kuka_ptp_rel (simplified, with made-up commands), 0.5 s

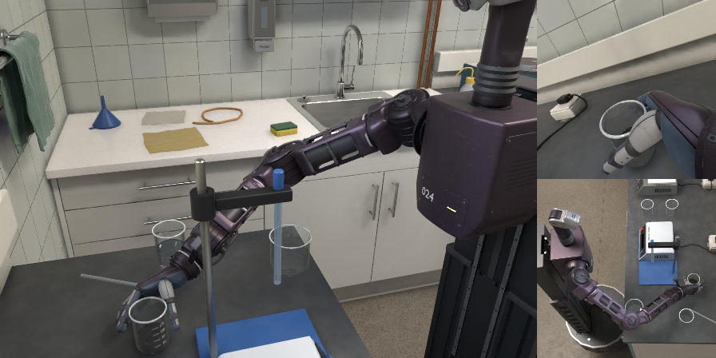R joints 52 40 -71 77 -147 14 -77, 646 -108 950, 31 79 -52, 93 -37 0, 81, tips 13 -10 103, 18 89 104, 3 90 105, -11 90 102, -24 88 86. Torso joints 742. Camera 678 544 1546, -34 -83 -44, -93 38 0

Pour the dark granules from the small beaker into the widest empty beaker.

GRIP(67.7)
SET_thumb({thumb_x 0.2, thumb_y 9.7, thumb_z 1.4})
SET_index({index_x -0.1, index_y -11.0, index_z 1.0})
SET_middle({middle_x 0.1, middle_y -9.3, middle_z 0.0})
SET_ring({ring_x 0.1, ring_y -9.6, ring_z 0.0})
SET_little({little_x 0.0, little_y -5.4, little_z 2.9})
